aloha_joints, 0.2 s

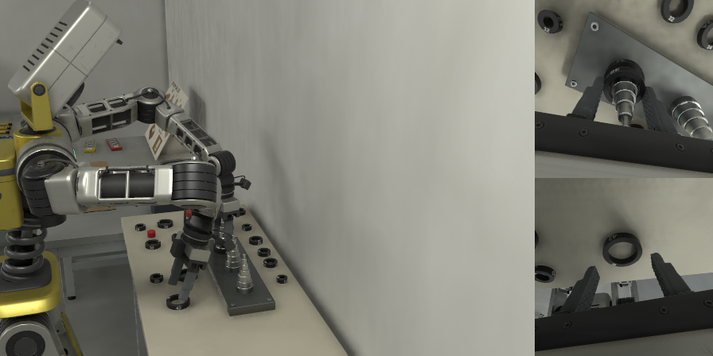R joints 99 33 -124 110 -72 69 -119, 312 -139 44, -36 -3 -93, 10 -100 0, 70. L joints 98 17 -119 84 -78 65 -106, 477 66 60, 0 -1 -100, 21 -98 1, 51. Torso joints 460. Base. Camera 51 -1527 813, 31 89 -33, 94 -33 0
[1.716, 0.293, -2.073, 1.460, -1.356, 1.129, -1.849, 0.46, 1.725, 0.574, -2.162, 1.927, -1.249, 1.203, -2.075, 0.63, 0.460, 0.000, 0.000, 0.000]

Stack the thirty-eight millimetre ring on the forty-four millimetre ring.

[1.701, 0.288, -2.078, 1.453, -1.367, 1.117, -1.848, 0.37, 1.725, 0.574, -2.162, 1.928, -1.249, 1.203, -2.075, 0.63, 0.460, 0.000, 0.000, 0.000]
